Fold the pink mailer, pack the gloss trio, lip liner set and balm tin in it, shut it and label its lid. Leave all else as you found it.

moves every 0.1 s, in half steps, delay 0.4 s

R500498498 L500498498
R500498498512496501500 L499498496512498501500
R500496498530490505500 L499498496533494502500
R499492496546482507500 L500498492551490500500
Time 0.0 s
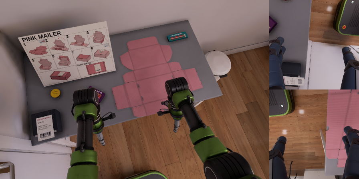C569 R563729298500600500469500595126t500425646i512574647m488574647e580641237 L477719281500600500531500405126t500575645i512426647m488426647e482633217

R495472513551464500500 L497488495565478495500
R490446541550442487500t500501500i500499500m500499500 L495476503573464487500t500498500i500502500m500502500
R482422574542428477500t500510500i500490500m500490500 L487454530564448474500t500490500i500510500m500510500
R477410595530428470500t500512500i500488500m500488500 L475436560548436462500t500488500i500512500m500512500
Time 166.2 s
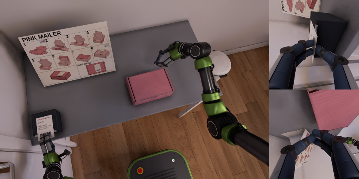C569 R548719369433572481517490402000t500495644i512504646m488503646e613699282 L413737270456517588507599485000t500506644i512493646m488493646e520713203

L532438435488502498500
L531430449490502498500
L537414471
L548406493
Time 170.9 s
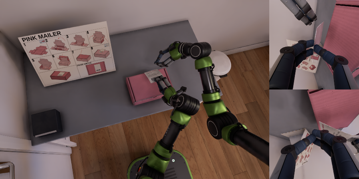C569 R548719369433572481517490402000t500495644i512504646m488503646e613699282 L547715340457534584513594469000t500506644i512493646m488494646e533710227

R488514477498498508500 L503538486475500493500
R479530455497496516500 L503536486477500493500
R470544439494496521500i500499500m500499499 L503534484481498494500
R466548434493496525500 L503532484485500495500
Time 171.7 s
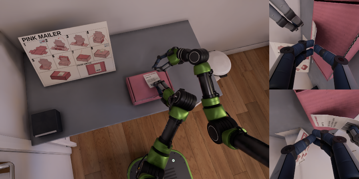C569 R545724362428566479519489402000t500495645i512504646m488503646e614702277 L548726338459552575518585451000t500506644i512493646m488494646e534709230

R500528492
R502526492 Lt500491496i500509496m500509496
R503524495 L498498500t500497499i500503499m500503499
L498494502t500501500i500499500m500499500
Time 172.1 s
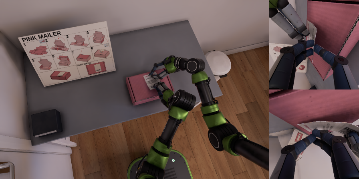C569 R542731356423559476521489403000t500495645i512504646m488503646e615705270 L548728336460555573519583448000t500506644i512493646m488494646e534709230

L497494504t500502500i500497500m500498500
L497492504t500503500i500496500m500497500
L497492504t500504500i500495500m500496500
L497492504t500509500i500494500m500493500
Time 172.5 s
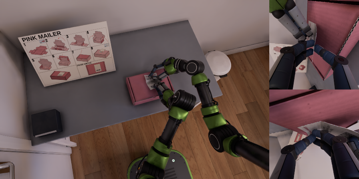C569 R542732355422558476522490403000t500495645i512504645m488503646e616705269 L548728336460555573519583448000t500507645i512493646m488493646e534709230

Lt500509500i500495500
Lt500509500
Li500498501
Lt500504501
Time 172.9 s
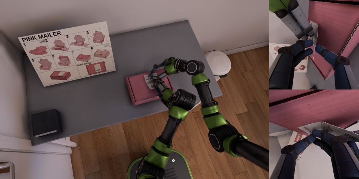C569 R542732355422558476522489403000t500495645i512504645m488503646e616705270 L548727337460555573519583448004t500511645i512489646m488490646e534708230

Lt500501501
Lm500499500
Lt500498500
Lt500498500
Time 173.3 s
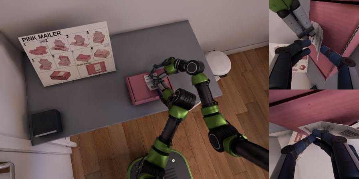C569 R542732355422558476522489403000t500495645i512504645m488503646e616705270 L548726337460555573519583448018t500520645i512485646m488485646e534708231

L500500502t500498500
Lt500498500
Lt500498500
Lt500498500
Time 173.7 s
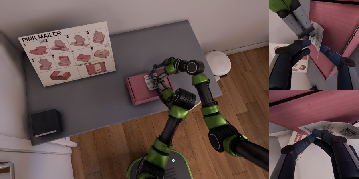C569 R542732355422558476522489403000t500495645i512504645m488503646e616705270 L548726337460555573519583448018t500520646i512484647m488484646e534708231

Rm500498499
Lt500499500
Lt500499500
R501522494
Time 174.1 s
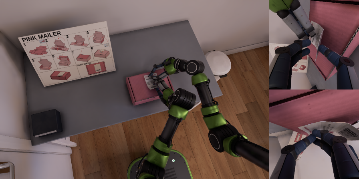C569 R542732355422558476522489403000t500495645i512504645m488503646e616705270 L548726337460555573519583448016t500518646i512484647m488484646e534708231

hold
R501524494
R503526496
Rm500499500 L500500498t500501500
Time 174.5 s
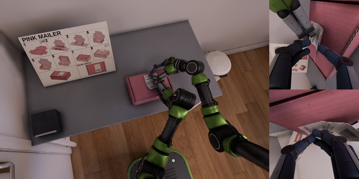C569 R542732355422558476522489403000t500495645i512504645m488503646e616705270 L548726337460555573519583448015t500517646i512484647m488484646e534708231

R503528496 L502498492
L502496488500502500500
L503496484500504500500
Rm500498499 L504496482t500499499
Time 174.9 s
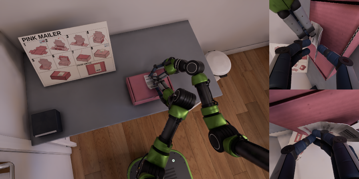C569 R542732355422558476522490403000t500495645i512504645m488503646e616705270 L548726337460555573519583448015t500516646i512484647m488484646e534708231

L506494479498504500500
L507492477498504500500t500496498
L509490475
L510490469498504500500t500495497
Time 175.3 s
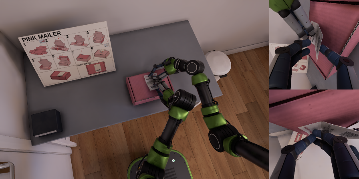C569 R542732355422557476522489403000t500495645i512505645m488504647e616705270 L548726336460555574519583448017t500519647i512484647m488484646e534709230

L511490466500506500500t500499500
L508494471500506500500
L504496480t500501501
hold
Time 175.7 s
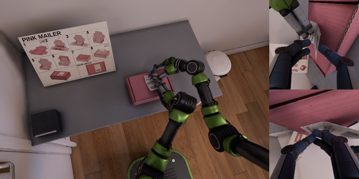C569 R542732355422558476522489403000t500495645i512504645m488503646e616705270 L549725333462555574518583447015t500517645i512484647m488484646e533709228

hold
hold
hold
hold
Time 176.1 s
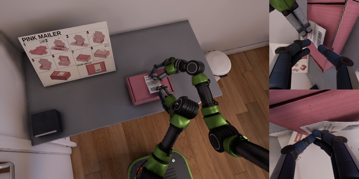C569 R542732355422558476522490403000t500495645i512504645m488503646e616705270 L551724328464555576516583447015t500517645i512484647m488484646e532710224

L500502502
hold
L499502504
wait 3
R501500494i500499501 L480494480504506501500
R502478488 L457488459506510501500
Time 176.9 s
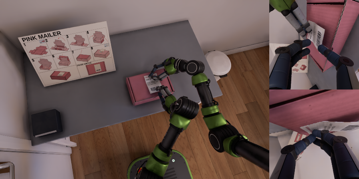C569 R542732355422558476522490403000t500495645i512504645m488503646e616705270 L551724328464555576516583447015t500517645i512484647m488484646e532710224

R509474465 L427484438510512502500
R515478444 L408482428512512502500
R515498444 L395482424512510502500
R510516461500500500500 L388484426512510502500
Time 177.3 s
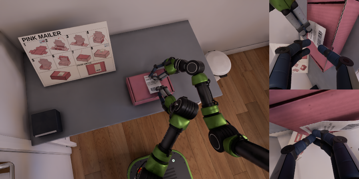C569 R542732355422558476522489403000t500495645i512503645m488503646e616705270 L549724327465554576515584447015t500517645i512484647m488484646e532711224

R506528483 L387488434
R503532495 L391490443505506503500
R502524498 L406492452
L422494462
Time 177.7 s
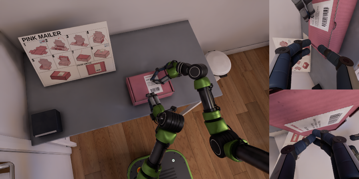C569 R544730348423559476521489403000t500495645i512504646m488503646e618708263 L535721317470550582511587451015t500517645i512484647m488484646e523713208

L450498476
R502514498 L473500491
R503494495
R505476485
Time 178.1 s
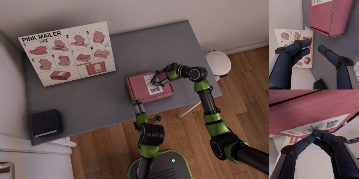C569 R544732347422558476521489403000t500495645i512505646m488503646e618709262 L519719308473547584509588454015t500517645i512484647m488484646e520713192

R512474462
R518480442
R517502446
R511518464
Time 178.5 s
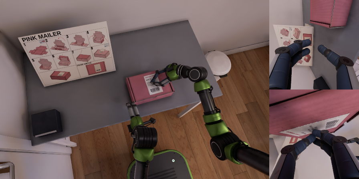C569 R544732346423559476521489403000t500495645i512504646m488503646e618709262 L513719306473547584508588454015t500517645i512484647m488484646e520712188

R503530484
R501532494
R501524496
hold
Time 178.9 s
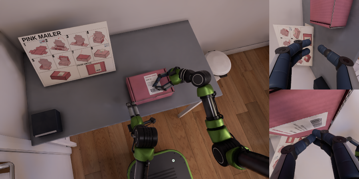C569 R547730339423559476521489403000t500495645i512504646m488503646e620711255 L513719305473547584508588454015t500517645i512484647m488484646e520712188

hold
R504514499
R516492503t500497500i500503501m500503500 L500500500
R533464509t500490500i500510501m500510500
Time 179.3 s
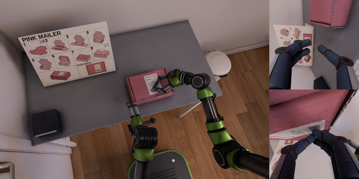C569 R547733338422558476521489403000t500495645i512504645m488503646e621711253 L513719305473546584508588454015t500517645i512484647m488484646e520712188

R559436520t500486501i500514501m500515500
R578414528t500488501i500512501
R598416532
R605422536
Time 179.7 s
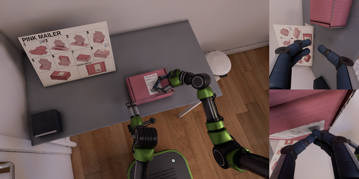C569 R548733338423559476521489403000t500494645i512505645m488504646e621711253 L513719305473547584508588454015t500517645i512484647m488484646e520712188

R609432536m500502500
R605442536i500501500
R596456532
R580468527
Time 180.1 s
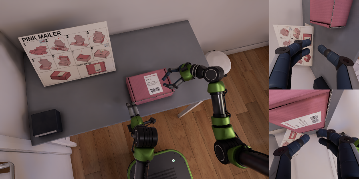C569 R561720343423559477521489403021t500480646i512518647m488518646e623711257 L513719305473547584508588454015t500517645i512484647m488484646e520712188

R554482515
R529490508
hold
hold
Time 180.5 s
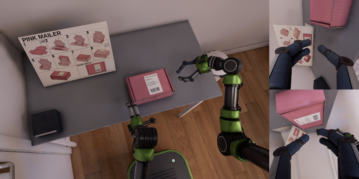C569 R577711349423559476521489403022t500480646i512519647m488519646e626708264 L513719306473547584508588454015t500517645i512484647m488484646e520712188

hold
hold
hold
R498498498
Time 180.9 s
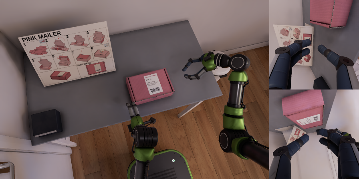C569 R583710350423559476521489403022t500480646i512519647m488519646e628707267 L513719306473547584508588454015t500517645i512484647m488484646e520712188

L499498496
R496498497
hold
L500498498
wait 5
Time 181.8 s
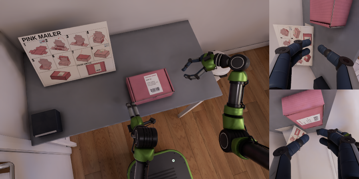C569 R582709350423559476521489403022t500480646i512519647m488519646e628707267 L513719305473547584508588454015t500517645i512484647m488484646e520712188

hold
hold
hold
hold
